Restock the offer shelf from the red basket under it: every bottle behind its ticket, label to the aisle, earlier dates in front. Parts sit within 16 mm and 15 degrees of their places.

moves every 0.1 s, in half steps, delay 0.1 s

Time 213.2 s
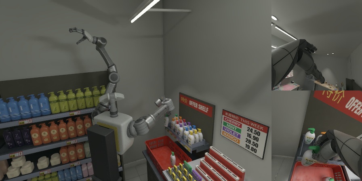C515 R586690659501598517600499503018t516533634i526567635m507567635r489547560e565622563 L371454564402517487505577564104t509510633i525388635m506387635r489387631e443551577

R582510533505494488500t501523492
R568530523506496490500t501523492
R551538513504498491500t501523492
R528538505502498493500t501523492
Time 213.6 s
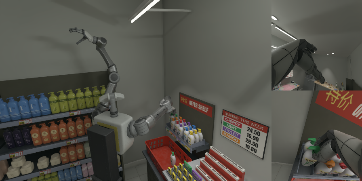C515 R601695665506598519600493506018t516533634i526567635m507567635r489547560e562629567 L371454564402517487505577564104t509510633i525388635m506387635r489387631e443551577

R513534501t501523492
R501526498t501523492
R497514497t501523492i498489496
R497506497t501523492
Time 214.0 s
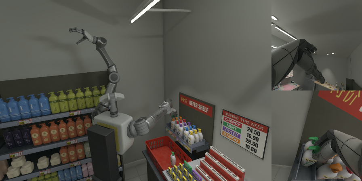C515 R603701665507598520599491507018t516533634i526567635m507567635r489547560e561633568 L371454564402517487505577564104t509510633i525388635m506387635r489387631e443550577

R497502497502500499500t501523492
Rt501523492
Rt501523492
Rt501522492
